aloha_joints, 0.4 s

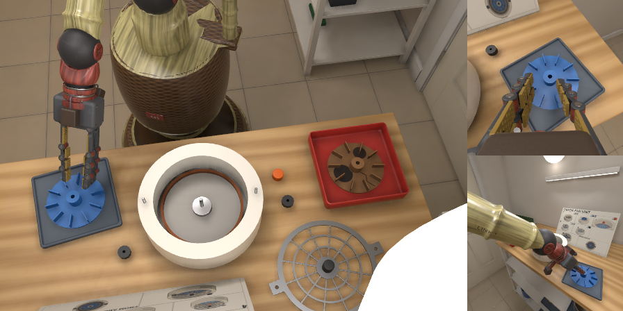R joints -1 -19 34 113 2 12 -2, 587 11 76, 64 2 -77, 2 -100 0, 40. Torso joints 26. Camera 942 459 1025, -45 -12 -88, -25 97 0
[-0.015, -0.332, 0.596, 1.971, 0.035, 0.212, -0.036, 0.31, 0.026]

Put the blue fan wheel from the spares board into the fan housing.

[-0.004, -0.313, 0.597, 1.950, -0.012, 0.206, 0.012, 0.31, 0.026]
